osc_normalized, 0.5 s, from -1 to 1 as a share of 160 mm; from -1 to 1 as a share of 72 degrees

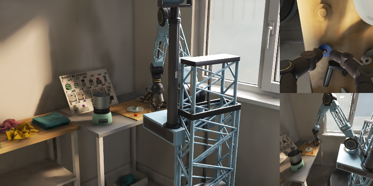R 600 -142 45, 0 0 -100, 99 15 0, 12, tips 0 -19 176, 30 124 157, 0 16 178, -30 125 156. Base. Camera -1301 1128 776, 83 -49 -27, -51 -86 0

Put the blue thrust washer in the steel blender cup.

[0.002, 0.003, -0.016, 0.000, 0.001, 0.007, 0.85, 0.000, 0.007, -0.002, 0.000, 0.000, 0.000, 0.000, 0.000, 0.000, 0.000, 0.000, 0.000, 0.000, 0.000, 0.000]
